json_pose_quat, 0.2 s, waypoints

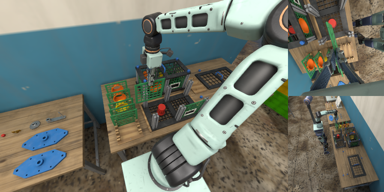R 415 -82 391, -1 1 -100, -100 1 1, 4. Base. Head -20 50. Camera -8 109 819, 60 -22 -77, -34 -94 0
{"arm": {"position": [0.415, -0.082, 0.391], "rotation": [0.000, -0.703, 0.711, 0.004], "gripper": 0.004}, "base": [0.000, 0.000, 0.000], "head": [-0.349, 0.874]}

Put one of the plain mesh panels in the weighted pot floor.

{"arm": {"position": [0.450, -0.197, 0.391], "rotation": [-0.001, -0.705, 0.709, 0.000], "gripper": 0.000}}
